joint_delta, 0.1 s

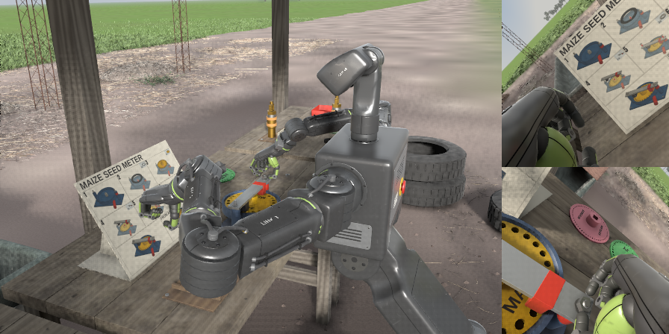R joints 114 86 -121 126 57 -55 51, 432 -351 101, 5 0 -100, 100 -1 5, 13, tips 17 28 106, 17 66 107, 6 44 74, -10 40 66, -21 39 59. L joints 94 74 -84 135 52 -70 61, 453 250 202, 26 2 -96, -96 9 -26, 15, tips 17 -26 106, 17 -69 108, 6 -43 74, -10 -40 66, -22 -39 60. Torso joints 379. Base. Camera -180 1049 714, 40 -85 -35, -91 -42 -2

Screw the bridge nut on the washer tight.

R493524514440680593184501t499499499i499501500m499500500r500500499l500500499 L500500500500500499500501t500500500i500500500m500500500r500499499l500500500 B500500500
